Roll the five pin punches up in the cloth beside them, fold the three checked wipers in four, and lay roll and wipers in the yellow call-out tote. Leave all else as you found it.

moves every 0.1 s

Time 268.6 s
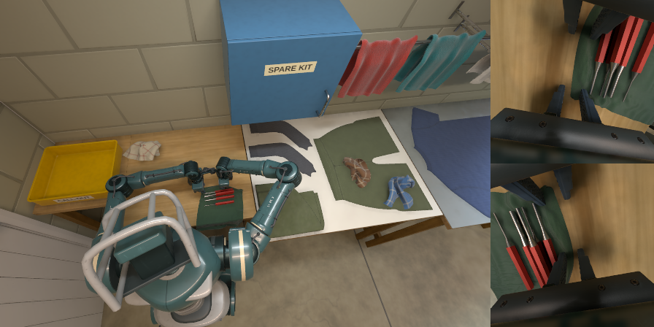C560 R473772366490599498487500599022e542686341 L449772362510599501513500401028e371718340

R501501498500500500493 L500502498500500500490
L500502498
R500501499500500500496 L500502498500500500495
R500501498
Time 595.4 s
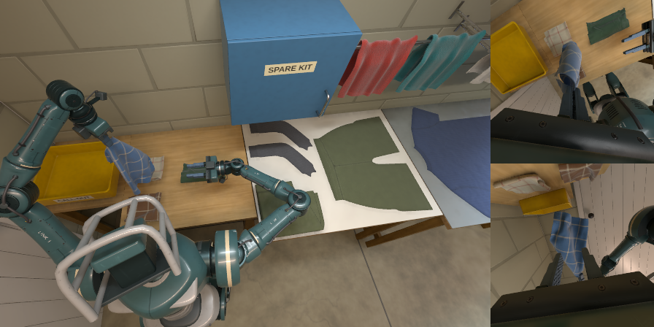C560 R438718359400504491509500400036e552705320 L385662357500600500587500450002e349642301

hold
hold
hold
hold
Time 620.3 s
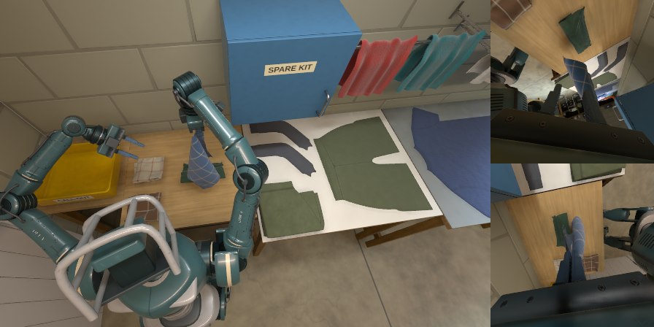C560 R460663369500600500522500402002e504641318 L401686365571570500543456579040e321671305

R501500499500488500500 L507512502494498493500e496518507
R500500500500487500500 L506512502494498494500e497516506
R500500500500485499500 L506513502494498494500e497516505
R500500500500484500500 L507512501494499493500e497518506
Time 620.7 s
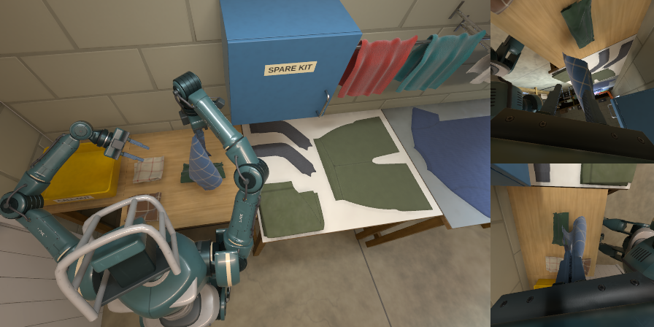C560 R460663369500600500542500409002e505642318 L404692366578563497536460584040e319678308

R499500500500484500500 L507512501494499493500e497518505
R500500500500484500500 L506512502494498494500e498518505
R500500500500483500500 L506512502494498494500e499520506
R500500500500482500500 L507512502494498493500e498521504
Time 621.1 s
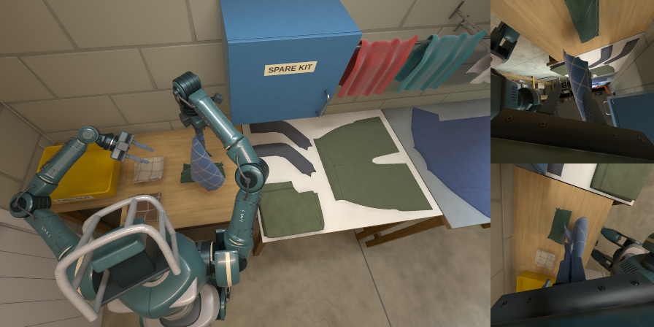C560 R460663369500600500563500423002e505643319 L406697366584554493530465588040e319687310

R501500500500482500500 L507512502494498493500e498521503
R500500500500482500500 L506512502494498493500e499518503
R500500500500483500500e500500500 L506512502494499494500e500518503
R500500500500482500500 L506512502494498494500e500521503
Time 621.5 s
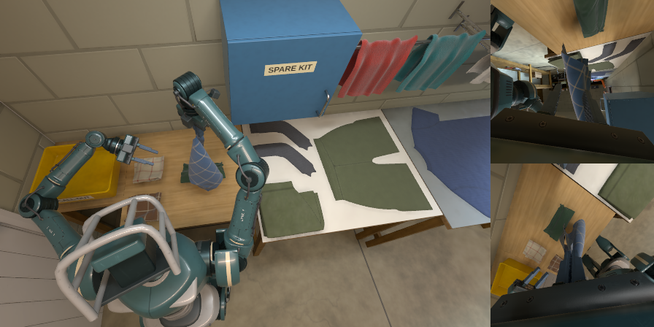C560 R460663369500600500582500442002e506643320 L409703367589545491525470592040e318695312

R500500500500482500500 L506512502494498494500e500523502
R500500500500482500500e499499499 L506513502494498493500e502524503
R500500500500482500500 L507512503494499493500e503524503
R499499499500483500500 L506511502494499494500e503522502
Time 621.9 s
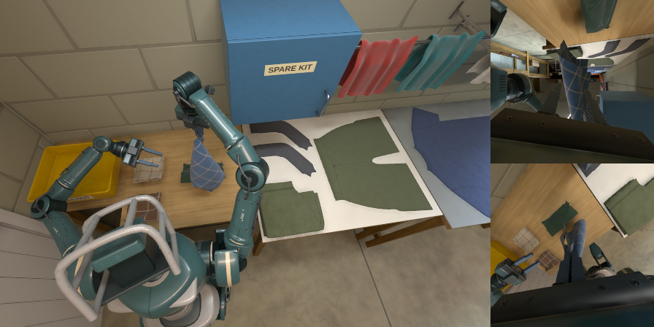C560 R460663369500600500594500467002e506643320 L412708368593535489520477595040e319705313

R500500500500483500500e499500500 L506512502494498494500e502519501
R500500500500483500500 L506512503494498493500e502520499
R500500500500484500500 L506511503495498493500e504523500
R500500500500485500500e500499499 L506512502494498494500e505524500
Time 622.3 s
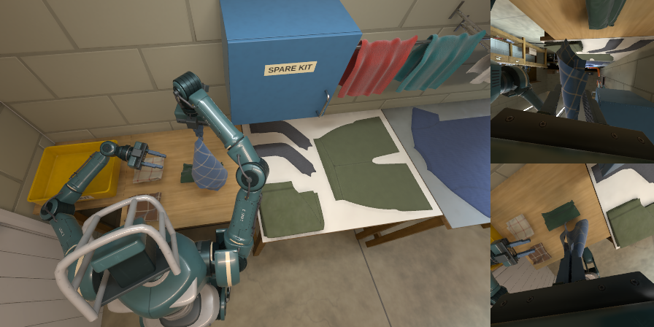C560 R460663369500600500600500492002e506644321 L415713369596524490515484598040e320715314

R500500500500485500500 L506512502494498494500e506524500
R500500500500486500500 L506512502494498493500
R500500500500487500500e500499500 L506512503494498493500e506521499
R500500500500488500500 L506511503494499494500e508521499
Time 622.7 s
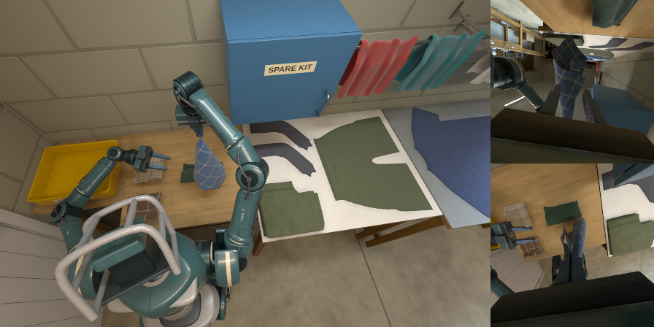C560 R460663369500600500599500512002e506643320 L417718370599514490511492599040e323724313

R500500500500489500500 L506512502494499494500e510525498
R500500500500490500500 L506512503494498493500e510525497
R500500500500491500500 L505511503494498494500e508519497
L503507501497499496500e504510498
